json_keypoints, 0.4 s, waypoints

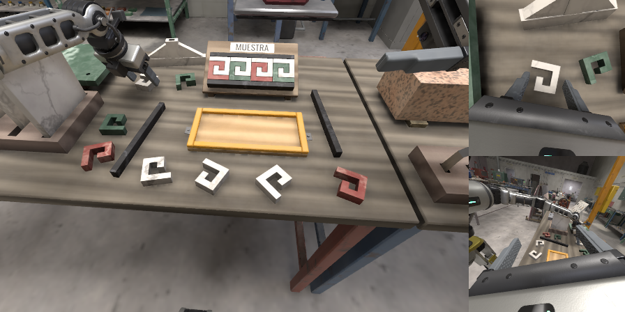R 417 -138 282, -11 99 -7, 91 13 40, 110. L 680 305 29, 46 -12 -88, -26 -97 0, 66. Base. Camera 117 6 377, 64 5 -76, 7 -100 0
{"right": {"points": [429.7, -256.6, 290.6, 357.6, -146.0, 256.1, 475.5, -129.3, 308.3]}, "left": {"points": [625.5, 319.4, 134.3, 669.0, 263.0, 28.6, 691.4, 346.3, 28.5]}, "base": [0.0, 0.0, 0.000]}

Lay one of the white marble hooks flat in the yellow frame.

{"right": {"points": [429.6, -256.7, 290.7, 357.6, -146.0, 256.2, 475.5, -129.4, 308.4]}, "left": {"points": [625.4, 319.3, 132.6, 674.1, 282.3, 26.8, 686.1, 327.0, 26.8]}}
